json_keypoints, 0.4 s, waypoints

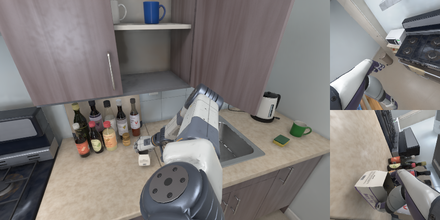R 324 -737 96, 24 -50 -83, 94 34 7, 59, tips 16 7 125, 21 82 126, 4 80 125, -13 80 122, -27 87 109. L 585 218 688, 0 0 -100, -100 0 0, 96, tips 15 12 123, 21 -106 124, 4 -106 125, -13 -107 122, -28 -104 102. Base. Head -78 30. Camera 68 -89 755, 18 -85 -50, -98 -20 0
{"right": {"points": [294.9, -677.3, 196.0, 286.7, -750.3, 93.2, 360.6, -723.5, 98.5], "thumb": [16.3, 7.4, 124.6], "index": [20.8, 82.4, 125.6], "middle": [3.6, 80.0, 125.4], "ring": [-12.8, 79.8, 121.5], "little": [-27.2, 86.7, 109.1]}, "left": {"points": [585.1, 218.4, 808.4, 527.1, 218.4, 688.4, 643.1, 218.4, 688.4], "thumb": [15.1, 12.0, 123.1], "index": [21.1, -105.7, 124.2], "middle": [4.0, -106.2, 125.3], "ring": [-12.5, -106.9, 121.5], "little": [-28.1, -104.4, 102.2]}, "base": [0.0, 0.0, 0.000], "head": [-1.368, 0.519]}

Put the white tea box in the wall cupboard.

{"right": {"points": [295.1, -677.1, 233.2, 292.7, -748.0, 131.2, 353.0, -725.9, 134.8], "thumb": [14.2, 30.3, 122.6], "index": [20.2, 70.8, 124.5], "middle": [3.9, 72.9, 124.2], "ring": [-12.6, 77.0, 121.7], "little": [-27.2, 85.4, 109.1]}, "left": {"points": [585.3, 219.6, 808.4, 527.2, 219.6, 688.5, 643.2, 219.6, 688.4]}, "base": [-0.1, 0.1, 0.000], "head": [-1.363, 0.518]}
